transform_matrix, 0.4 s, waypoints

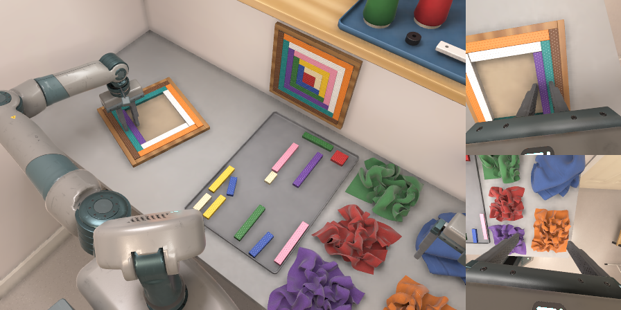R 520 -333 282, 0 0 -100, 0 -100 0, 128. L 404 685 30, 0 -1 -100, -98 21 0, 31. Camera -31 -240 1172, 42 41 -81, 70 -72 -1
right matrix: 1.000 0.000 -0.002 0.520 0.000 -1.000 -0.001 -0.333 -0.002 0.001 -1.000 0.282; gripper: 0.128
left matrix: -0.215 -0.977 -0.002 0.404 -0.977 0.215 -0.006 0.685 0.006 0.001 -1.000 0.030; gripper: 0.031

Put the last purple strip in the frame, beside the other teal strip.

right matrix: 1.000 0.000 -0.002 0.520 0.000 -1.000 0.000 -0.333 -0.002 0.000 -1.000 0.282
left matrix: -0.181 -0.983 0.002 0.409 -0.983 0.181 -0.001 0.677 0.001 -0.002 -1.000 0.054
